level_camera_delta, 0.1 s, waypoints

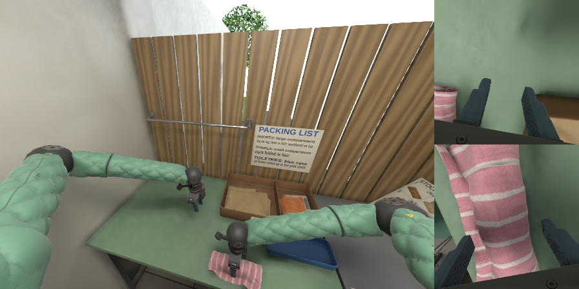R 80 775 340, 0 100 0, 25 0 97, 85. L -101 659 546, 7 100 -2, 34 0 94, 40. Base. Camera 821, 0 46 89, 100 0 0

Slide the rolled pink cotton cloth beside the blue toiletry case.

R500508501500499501497 L499501500500500500500 B500500500
